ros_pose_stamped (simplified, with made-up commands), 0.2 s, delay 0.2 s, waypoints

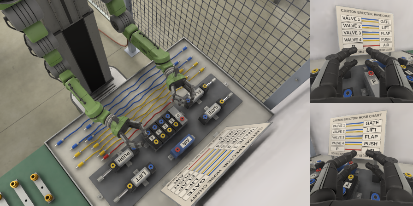R 654 -135 153, 96 28 8, 28 -96 0, 20, tips 18 -18 147, 18 18 146, -18 18 146, -18 -18 146. L 654 135 152, 96 -28 5, -28 -96 0, 20, tips 18 18 147, 18 -18 147, -18 -18 147, -18 18 147. Base. Camera 881 -294 1159, -29 28 -91, 67 74 1
right_pose: {position: {x: 0.6537, y: -0.1352, z: 0.1530}, orientation: {x: -0.673, y: -0.095, z: -0.726, w: 0.102}}
right_gripper: {position: 0.0199}
right_thumb: {thumb_x: 0.0184, thumb_y: -0.0179, thumb_z: 0.1468}
right_index: {index_x: 0.0184, index_y: 0.0180, index_z: 0.1464}
right_middle: {middle_x: -0.0184, middle_y: 0.0180, middle_z: 0.1464}
right_ring: {ring_x: -0.0184, ring_y: -0.0180, ring_z: 0.1464}
left_pose: {position: {x: 0.6538, y: 0.1350, z: 0.1523}, orientation: {x: 0.681, y: -0.094, z: 0.719, w: 0.103}}
left_gripper: {position: 0.0201}
left_thumb: {thumb_x: 0.0184, thumb_y: 0.0183, thumb_z: 0.1469}
left_index: {index_x: 0.0184, index_y: -0.0178, index_z: 0.1469}
left_middle: {middle_x: -0.0184, middle_y: -0.0176, middle_z: 0.1467}
left_ring: {ring_x: -0.0184, ring_y: 0.0176, ring_z: 0.1467}
base: {forward: 0.0000, left: 0.0000, turn_left: 0.000}

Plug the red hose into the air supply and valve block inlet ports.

right_pose: {position: {x: 0.6524, y: -0.1356, z: 0.1547}, orientation: {x: -0.678, y: -0.108, z: -0.724, w: 0.060}}
right_gripper: {position: 0.0198}
right_thumb: {thumb_x: 0.0184, thumb_y: -0.0177, thumb_z: 0.1470}
right_index: {index_x: 0.0184, index_y: 0.0182, index_z: 0.1465}
right_middle: {middle_x: -0.0184, middle_y: 0.0182, middle_z: 0.1465}
right_ring: {ring_x: -0.0184, ring_y: -0.0182, ring_z: 0.1465}
left_pose: {position: {x: 0.6541, y: 0.1347, z: 0.1550}, orientation: {x: 0.664, y: -0.144, z: 0.725, w: 0.115}}
left_gripper: {position: 0.0204}
left_index: {index_x: 0.0184, index_y: -0.0185, index_z: 0.1472}
left_middle: {middle_x: -0.0184, middle_y: -0.0179, middle_z: 0.1468}
left_ring: {ring_x: -0.0184, ring_y: 0.0179, ring_z: 0.1468}
base: {forward: 0.0001, left: 0.0000, turn_left: 0.000}
